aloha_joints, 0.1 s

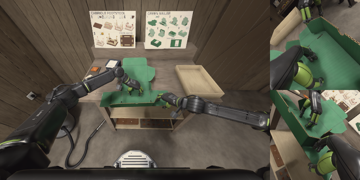R joints 63 69 -90 126 29 -36 51, 425 -181 891, 18 12 -98, 82 53 21, 43, tips 16 25 125, 23 84 127, 6 82 125, -10 40 64, -21 39 58. L joints 68 20 -77 69 97 -61 -52, 525 -1 877, 2 0 -100, 2 100 0, 54, tips 15 -12 124, 24 -81 125, 6 -82 125, -10 -40 66, -22 -39 59. Torso joints 443. Base. Head 0 49. Camera 99 -2 1410, 66 0 -75, 0 -100 0
[1.194, 0.342, -1.348, 1.201, 1.689, -1.065, -0.903, 0.57, 0.015, -0.012, 0.124, 0.024, -0.081, 0.125, 0.006, -0.082, 0.125, -0.010, -0.040, 0.066, -0.022, -0.039, 0.059, 1.095, 1.200, -1.578, 2.208, 0.503, -0.624, 0.889, 0.45, 0.016, 0.025, 0.125, 0.023, 0.084, 0.127, 0.006, 0.082, 0.125, -0.010, 0.040, 0.064, -0.021, 0.039, 0.058, 0.443, 0.000, 0.000, 0.000, -0.002, 0.851]

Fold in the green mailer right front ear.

[1.174, 0.343, -1.351, 1.193, 1.688, -1.052, -0.917, 0.59, 0.018, -0.013, 0.124, 0.023, -0.085, 0.125, 0.006, -0.082, 0.125, -0.010, -0.040, 0.066, -0.021, -0.039, 0.059, 1.147, 1.101, -1.542, 2.237, 0.571, -0.878, 0.977, 0.49, 0.015, 0.006, 0.125, 0.024, 0.088, 0.126, 0.007, 0.088, 0.126, -0.010, 0.040, 0.066, -0.021, 0.039, 0.060, 0.443, 0.000, 0.000, 0.000, 0.000, 0.848]
